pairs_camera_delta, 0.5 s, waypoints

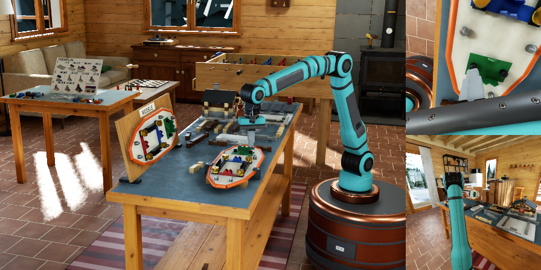R 210 39 2165, 0 96 29, -98 5 -17, 0. Base. Camera 735, 0 -96 -28

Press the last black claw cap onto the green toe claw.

position x=+40 y=-91 z=+5 rotation rx=+0.0 ry=+0.0 rz=+0.1 grip=+40 | base forward=+0 left=+0 turn_left=+0.0
